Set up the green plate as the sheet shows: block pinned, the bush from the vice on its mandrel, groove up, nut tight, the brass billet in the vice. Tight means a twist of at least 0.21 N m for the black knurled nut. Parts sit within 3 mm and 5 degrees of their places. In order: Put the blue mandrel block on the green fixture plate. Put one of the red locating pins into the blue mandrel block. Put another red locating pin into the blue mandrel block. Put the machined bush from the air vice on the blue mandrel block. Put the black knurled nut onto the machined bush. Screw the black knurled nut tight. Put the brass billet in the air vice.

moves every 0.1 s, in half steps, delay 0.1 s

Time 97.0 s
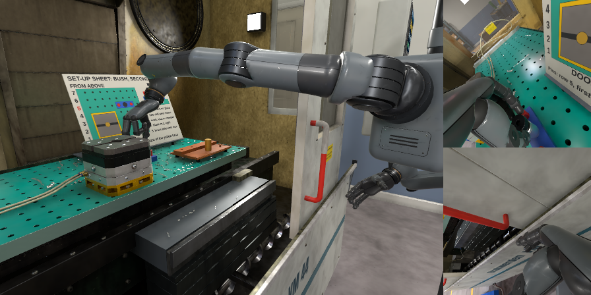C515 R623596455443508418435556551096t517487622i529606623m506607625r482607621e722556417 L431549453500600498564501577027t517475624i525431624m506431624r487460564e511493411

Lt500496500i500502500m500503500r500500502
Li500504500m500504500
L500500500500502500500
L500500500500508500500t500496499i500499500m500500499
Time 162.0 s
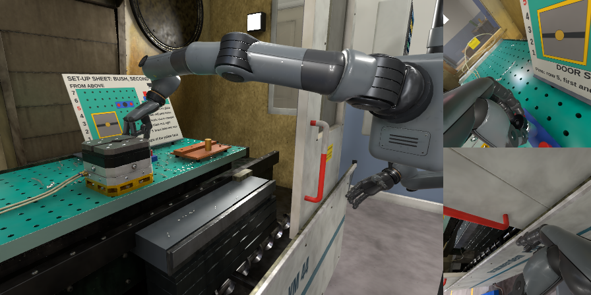C515 R623596455444508418435557551096t517487622i529606623m506607625r482607621e722556417 L431550453500600498580501560018t516471623i525436624m506436624r487460564e509489402

L500500498500518500500m500520491r500500497
L500502498500534500500r500500497
L500502500500548500500
L500502500500550500500m500518491r500499497
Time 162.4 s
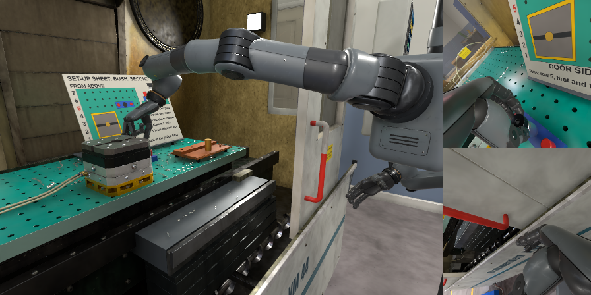C515 R624596455443508418435556551096t517487622i529606623m506607625r482607621e722556417 L431550453500600498587501549017t519470623i525436625m506437624r487460561e508488397

L500502500500542500500
L500502502500528500500t499462482i498523491r500499498
hold
Lt496463481m500515492r500499499
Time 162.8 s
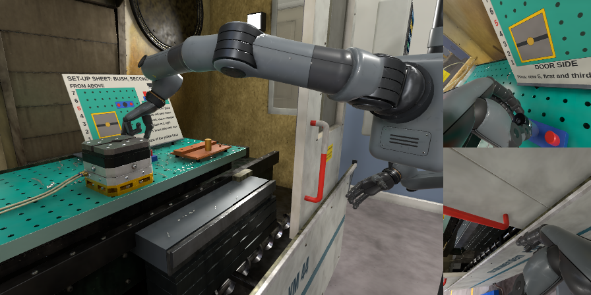C515 R624596455444508418435556551096t517487622i529606623m506607625r482607621e722556417 L431550453499600498598501521016t524470623i525435625m506439623r487458557e508487388

hold
hold
Lt497480493i499512496m500508496
Lt501500500i500501500m500501500
Lt500501500i500499500m500499500
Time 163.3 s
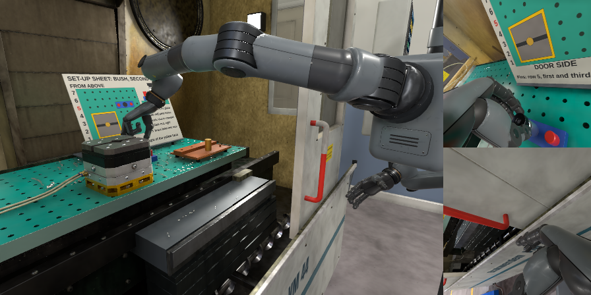C515 R624596455444508418435556551096t517487622i529606623m506607625r482607621e722556417 L431550453499600498598501521017t523470623i525434625m506439624r486458557e508487388

L498502502t500501500i500499500m500499500
Lt499501500i500499500m500498500
Lt499502500i500498500m500498500
Lt496508500i501493499m500491500r500501504
